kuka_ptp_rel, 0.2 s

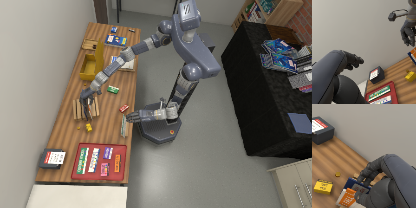R joints -3 66 -60 42 31 -53 55, 710 40 203, 8 25 -97, 99 -9 6, 17, tips 16 31 124, 24 63 126, 6 63 125, -10 41 66, -21 39 60. L joints 29 9 17 127 54 -85 -39, 439 300 329, 56 -14 -82, -79 20 -57, 96, tips 15 12 123, 21 -106 124, 4 -106 125, -13 -107 122, -28 -104 102. Torso joints 666. Base. Camera 614 757 1322, -29 -45 -85, -93 33 14

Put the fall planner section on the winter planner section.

R: PTP_REL {A1 -1.07, A2 -1.18, A3 0.07, A4 -2.70, A5 -0.67, A6 2.80, A7 -0.07}
